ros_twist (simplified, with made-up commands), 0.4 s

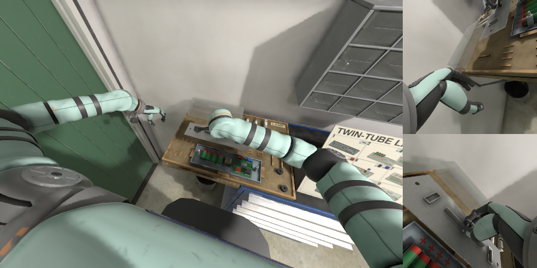R 442 71 1081, 0 1 -100, 100 2 0, 0, tips 14 35 102, 21 45 104, 5 45 104. L 442 380 1058, 0 -1 -100, -82 57 0, 37, tips 13 -14 105, 20 -64 105, 6 -64 105. Base. Head 18 52. Camera 66 26 1561, 58 19 -79, 31 -95 0

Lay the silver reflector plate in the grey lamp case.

right_twist: {linear: {x: -0.159, y: -0.129, z: -0.004}, angular: {x: -0.01, y: -0.01, z: -0.01}}
right_gripper: {position: 0.000}
right_thumb: {thumb_x: 0.000, thumb_y: 0.000, thumb_z: 0.000}
right_index: {index_x: 0.000, index_y: 0.000, index_z: 0.000}
right_middle: {middle_x: 0.000, middle_y: 0.000, middle_z: 0.000}
left_twist: {linear: {x: 0.000, y: 0.000, z: 0.000}, angular: {x: 0.00, y: 0.00, z: 0.00}}
left_gripper: {position: 0.038}
left_thumb: {thumb_x: 0.000, thumb_y: 0.000, thumb_z: 0.000}
left_index: {index_x: 0.000, index_y: 0.000, index_z: 0.000}
left_middle: {middle_x: 0.000, middle_y: 0.000, middle_z: 0.000}
cmd_vel: {linear: {x: 0.000, y: 0.000}, angular: {z: 0.000}}
head: {pan: 0.00, tilt: 0.00}
